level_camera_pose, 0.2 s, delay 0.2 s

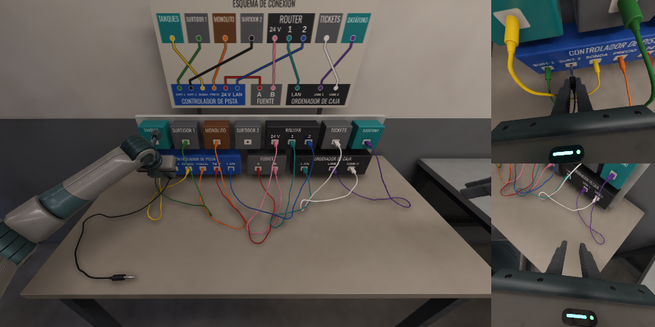R 551 346 365, -33 82 47, 82 1 57, 30. L -302 521 636, 0 82 58, 100 0 0, 13. Base. Head 0 36. Camera 590, 0 59 81, 100 0 0
R638587341467582547582501557030 L424630409500582558600500500013 B500500500 E500500

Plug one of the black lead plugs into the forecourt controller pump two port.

L425630412500582558600500500000
